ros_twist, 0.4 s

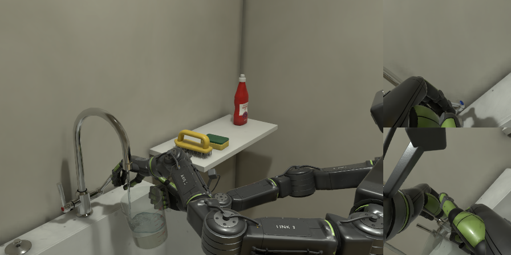R 628 315 945, 37 92 8, 93 -37 1, 0, tips 66 95 79, 22 46 64, 5 46 61, -13 44 57, -29 44 52. L 722 311 957, 49 22 -85, -86 -3 -50, 3, tips 15 -38 124, 21 -56 126, 4 -56 125, -12 -57 122, -28 -59 110. Camera -95 1032 1520, 58 -75 -33, -79 -61 0

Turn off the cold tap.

right_twist: {linear: {x: 0.000, y: 0.000, z: 0.000}, angular: {x: 0.00, y: 0.00, z: 0.00}}
right_gripper: {position: 0.000}
right_thumb: {thumb_x: 0.000, thumb_y: 0.000, thumb_z: 0.000}
right_index: {index_x: 0.000, index_y: 0.000, index_z: 0.000}
right_middle: {middle_x: 0.000, middle_y: 0.000, middle_z: 0.000}
right_ring: {ring_x: 0.000, ring_y: 0.000, ring_z: 0.000}
right_little: {little_x: 0.000, little_y: 0.000, little_z: 0.000}
left_twist: {linear: {x: 0.050, y: 0.005, z: 0.026}, angular: {x: 0.22, y: -0.06, z: 0.00}}
left_gripper: {position: 0.003}
left_thumb: {thumb_x: 0.000, thumb_y: 0.000, thumb_z: 0.000}
left_index: {index_x: 0.000, index_y: 0.000, index_z: 0.000}
left_middle: {middle_x: 0.000, middle_y: 0.000, middle_z: 0.000}
left_ring: {ring_x: 0.000, ring_y: 0.000, ring_z: 0.000}
left_little: {little_x: 0.000, little_y: 0.000, little_z: 0.000}
